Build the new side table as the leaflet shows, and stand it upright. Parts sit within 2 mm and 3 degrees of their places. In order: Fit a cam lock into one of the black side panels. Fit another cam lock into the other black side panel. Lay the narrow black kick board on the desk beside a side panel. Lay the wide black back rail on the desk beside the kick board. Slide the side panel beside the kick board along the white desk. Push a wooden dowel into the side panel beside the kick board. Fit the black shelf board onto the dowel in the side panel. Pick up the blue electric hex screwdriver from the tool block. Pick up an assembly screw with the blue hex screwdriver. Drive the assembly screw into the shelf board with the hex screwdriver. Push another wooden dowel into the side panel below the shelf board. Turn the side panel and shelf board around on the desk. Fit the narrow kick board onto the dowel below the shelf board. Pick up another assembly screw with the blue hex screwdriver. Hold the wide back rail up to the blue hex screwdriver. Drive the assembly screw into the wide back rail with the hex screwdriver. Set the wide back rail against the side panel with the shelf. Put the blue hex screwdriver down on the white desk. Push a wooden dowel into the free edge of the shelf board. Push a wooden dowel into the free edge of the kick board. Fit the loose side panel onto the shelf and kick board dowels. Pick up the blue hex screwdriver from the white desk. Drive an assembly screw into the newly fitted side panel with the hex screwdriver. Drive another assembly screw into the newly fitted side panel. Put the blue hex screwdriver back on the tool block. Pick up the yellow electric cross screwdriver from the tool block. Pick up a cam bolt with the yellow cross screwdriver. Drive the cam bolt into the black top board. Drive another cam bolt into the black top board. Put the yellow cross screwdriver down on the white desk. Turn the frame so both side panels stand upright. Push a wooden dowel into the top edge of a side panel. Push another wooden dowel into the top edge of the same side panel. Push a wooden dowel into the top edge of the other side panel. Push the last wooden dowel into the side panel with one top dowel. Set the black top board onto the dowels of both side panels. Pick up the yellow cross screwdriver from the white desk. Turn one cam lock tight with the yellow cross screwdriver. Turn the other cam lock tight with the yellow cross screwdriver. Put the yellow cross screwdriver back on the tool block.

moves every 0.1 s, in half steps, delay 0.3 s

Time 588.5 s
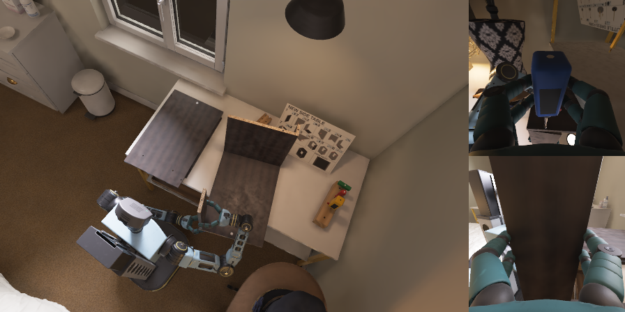C566 R494885333402500521521499598103t518441631i519560632m481560632r481441632e524940275 L491972334592473472530503595034t518527631i519477629m481476629r481527632e366985368

R497502500
hold
R496500501
R496496501
Rt500555495i500422481m500424483
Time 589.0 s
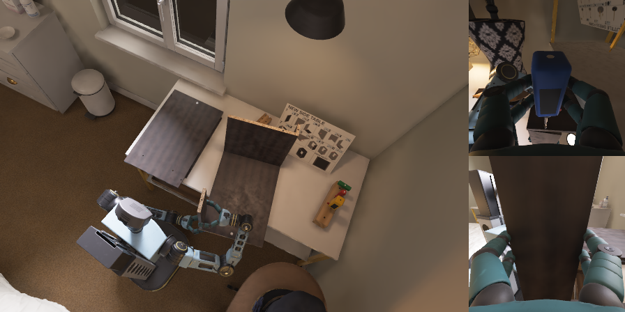C566 R493884333402500521521499598103t518441631i519560632m481560632r481441632e524939275 L491972334592473472530503595034t518527631i519477629m481476629r481527632e366985368

R496498501
R497500500
hold
R498500501
R498498504
R500496503
hold
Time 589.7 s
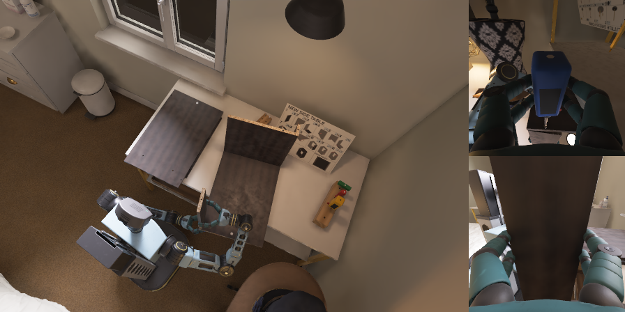C566 R493884333402500521521499598103t519441631i519560632m481560632r481441632e524939275 L491972334592473472530503595034t518527631i519477629m481476629r481527632e366985368

R500494500
hold
R500494500
R500494497
hold
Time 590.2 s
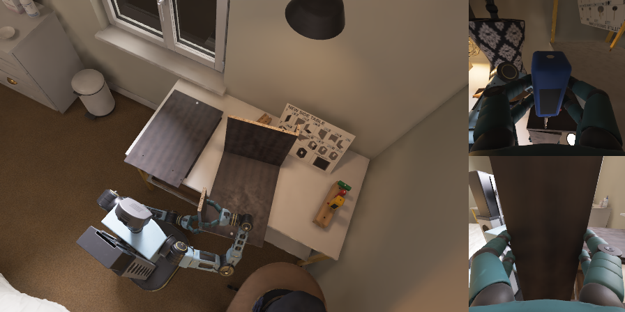C566 R494884334402500521521500598103t519441631i519560632m481560632r481441632e524939275 L491972334592473472530503595034t518527631i519477629m481476629r481527632e366985368

R497498497
R496500498
R497502500
R497502500
R497502500
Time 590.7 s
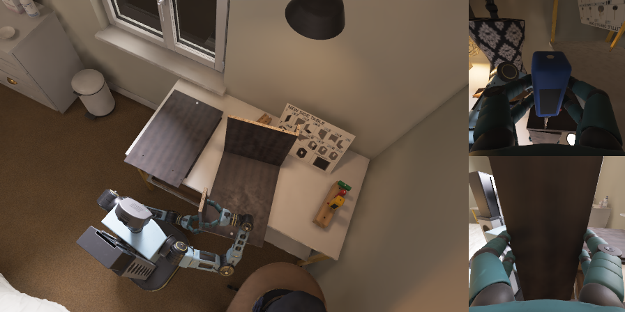C566 R494884333402500521521500598103t519441631i519560632m481560632r481441632e524939275 L491972334592473472530503595034t518527631i519477629m481476629r481527632e366985368

R497502500
R498500501
R497500500
hold
hold
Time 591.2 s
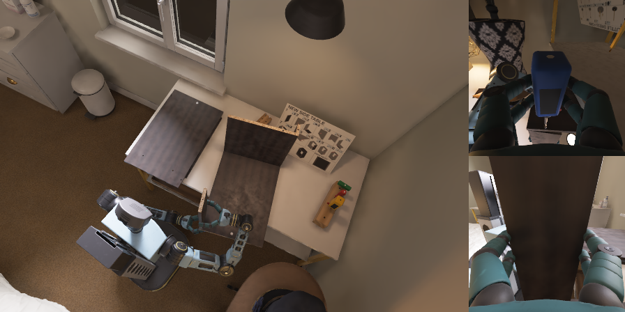C566 R494884333402500521521499598103t519441631i519560632m481560632r481441632e524940275 L491972334592473472530503595034t518527631i519477629m481476629r481527632e366985368

R497502500
hold
R497500500500504500500
hold
R497500500500506500500
R497502500498506501500
R497504500500508503500
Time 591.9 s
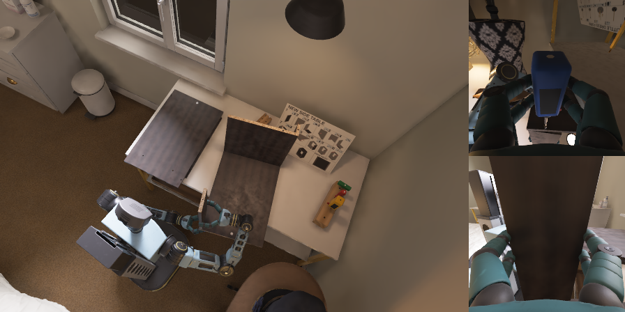C566 R494885333402500521521499598103t519441631i519560632m481560632r481441632e524940275 L491973334592473472530503595034t518527631i519477629m481476629r481527632e366985368

R497504500
R497504500503506500500
R497506500
R497504500503504497500
hold
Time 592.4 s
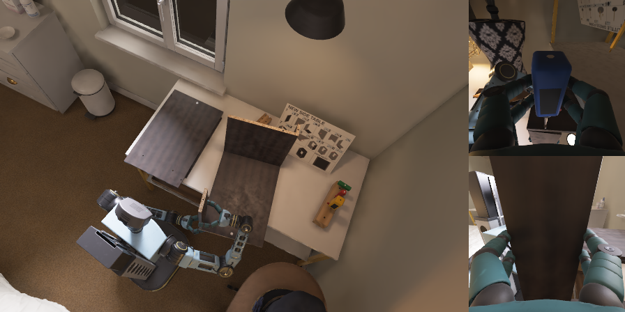C566 R494885333403498524524500597103t519441631i519560632m481560632r481441632e523941274 L491973334592473472530503595034t518527631i519477629m481476629r481527632e366985368

Lt500458475i500551461m500551461r500444455
R496502501497504497500
R497502503496504498500
R497502503496504498500
R497500500
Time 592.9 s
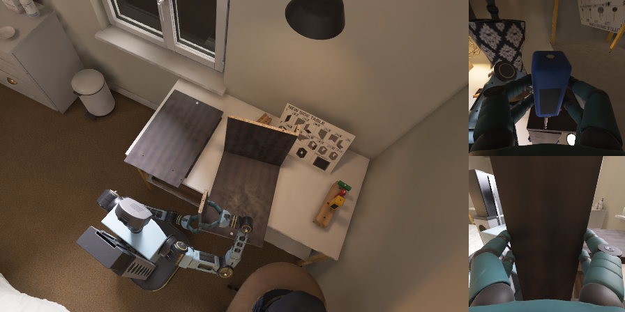C566 R494885333403498524524498597103t519441631i519560632m481560632r481441632e523941274 L491973334592473471530503595034t519527631i519477629m481476629r481527632e366985368

R497500500
hold
hold
hold
R497498500
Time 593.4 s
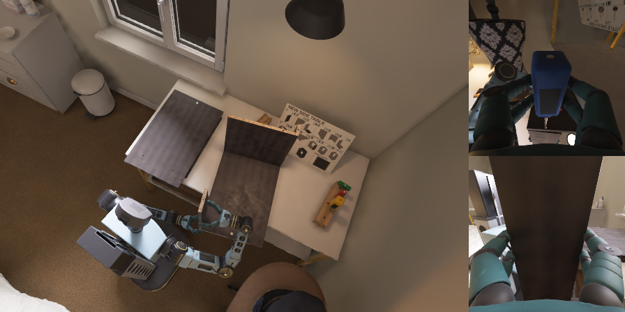C566 R494885333403499524524500597103t519441631i519560632m481560632r481441632e523941273 L491972334592473471531503595034t519527631i519477629m481476629r481527632e366985368

hold
R497500500
hold
R496498501
R497496503
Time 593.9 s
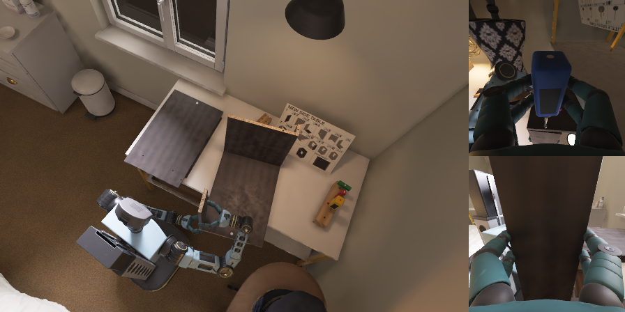C566 R494885333403500524524500597103t519441631i519560632m481560632r481441632e523941273 L491972334592473471531503595034t519527631i519477629m481476629r481527632e366985368

R498494501
R500492500
R500494497
R500498497
R499500498
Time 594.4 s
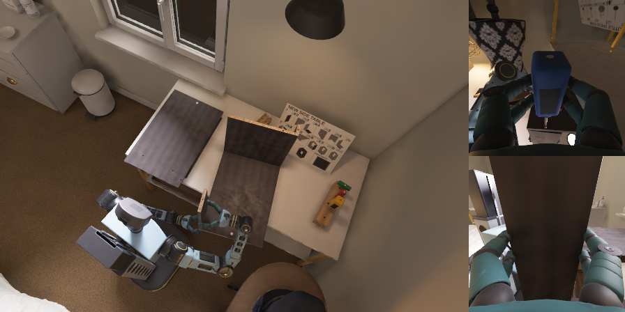C566 R494885333403500524524500597103t519441631i519560632m481560632r481441632e523940274 L491972334592473471531503595034t519527631i519477629m481476629r481527632e366985368

hold
R497502500
hold
hold
R497500500499502498500
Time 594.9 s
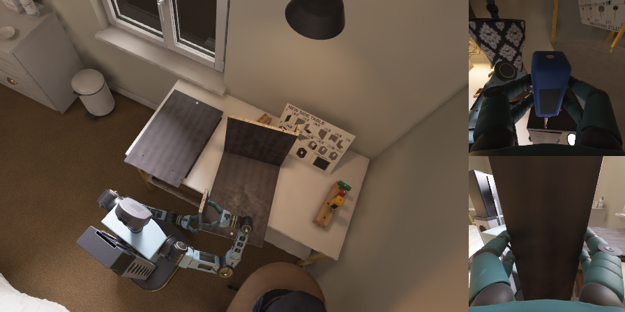C566 R494885333403499525525500597103t518441631i519560632m481560632r481441632e523941274 L491972334592473471531503595034t519527631i519477629m481476629r481527632e366985368

hold
R497500500t500556494
R497502500
hold
R497504500502504499500
R497504500503506500500
R497504500506506500500
